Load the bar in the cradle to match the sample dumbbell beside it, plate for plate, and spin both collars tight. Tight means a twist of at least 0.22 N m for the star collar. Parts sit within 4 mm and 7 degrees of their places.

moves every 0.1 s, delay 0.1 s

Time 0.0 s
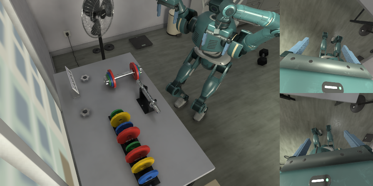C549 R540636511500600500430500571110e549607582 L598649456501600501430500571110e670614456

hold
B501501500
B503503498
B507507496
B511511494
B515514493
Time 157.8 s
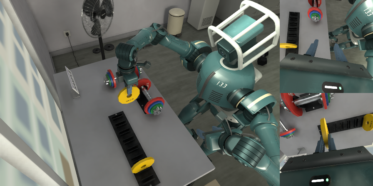C549 R488659389500600500544500410012e519624455 L561654339486571569598500520052e624665293

R491516493
R485529488
R481536485
R480541485
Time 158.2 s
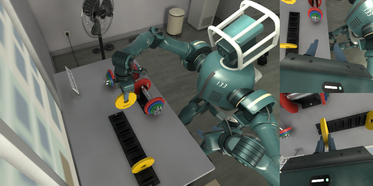C549 R483668386500600500544500410012e517628452 L561654339486571569598500520052e624665293

R481540487
R488536491
R494530495
R499524499
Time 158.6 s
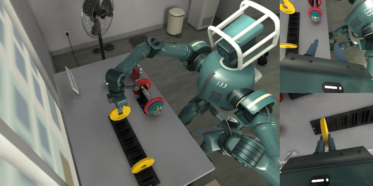C549 R476685381500600500544500410012e514637446 L561654339486571569598500520052e624665293

R500519500
R501510501
R501502500
hold
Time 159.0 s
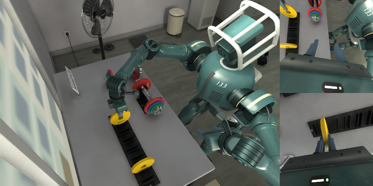C549 R476693381500600500544500410012e512641447 L561654339486571569598500520052e624665293

hold
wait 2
R501496501
hold
hold
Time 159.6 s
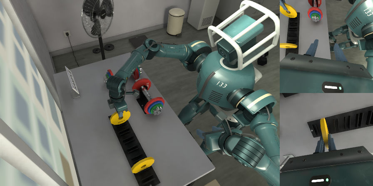C549 R476692381500600500544500410012e512641447 L561654339486571569598500520052e624665293

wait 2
R500500500
R500502500
R499504500
R499503500
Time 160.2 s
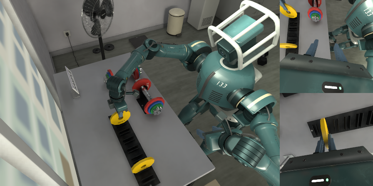C549 R476693381500600500544500410012e512641448 L561654339486571569598500520052e624665293

R499503500
R500503499
R500503499
R500498500
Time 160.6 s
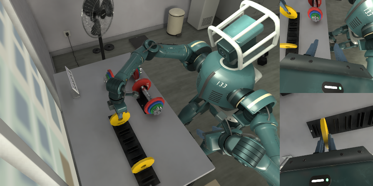C549 R476695381500600500544500410012e512642447 L561654339486571569598500520052e624665293

hold
hold
hold
hold
hold
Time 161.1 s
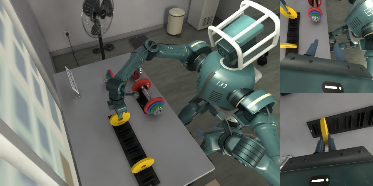C549 R476695381500600500544500410012e512642447 L561654339486571569598500520052e624666293

hold
R500497500
hold
R500497501
R500499501
R500501501
R501503500
R501503500
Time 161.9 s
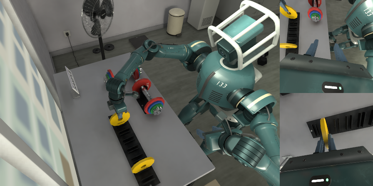C549 R475696381500600500544500410012e512643448 L561654339486571569598500520052e624665293

R500503500
R500503501
R500502501
R500502500
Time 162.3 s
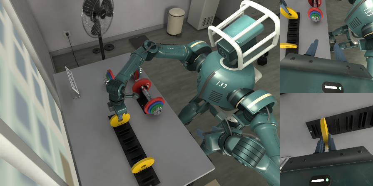C549 R475698381500600500544500410012e511644448 L561654339486571569598500520052e624665293

R500501500
R501501500
hold
R501500500
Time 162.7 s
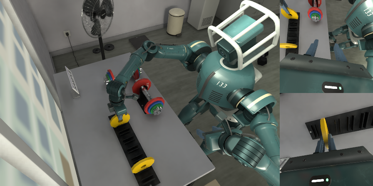C549 R475700381500600500544500410012e511644448 L561654339486571569598500520052e624665293

R500501500
hold
R500498500
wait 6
R501501500500500500526
hold
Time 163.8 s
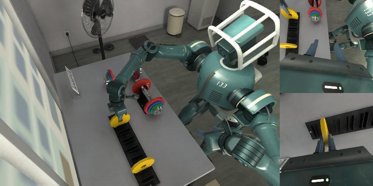C549 R475700381500600500544500410012e511644448 L561654339486571569598500520052e624665293

hold
hold
hold
hold
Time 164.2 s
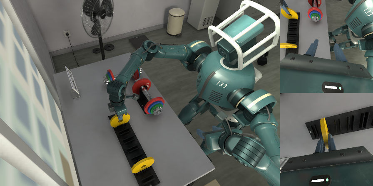C549 R476700381500600500544500410012e511644448 L561654339486571569598500520052e624665293

R500500500
hold
R500499500
R500496500
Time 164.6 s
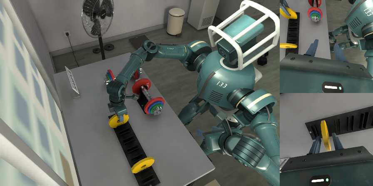C549 R476700381500600500544500410038e511644448 L561654339486571569598500520052e624665293

R500491500
R500483500
R500476501
R502468501
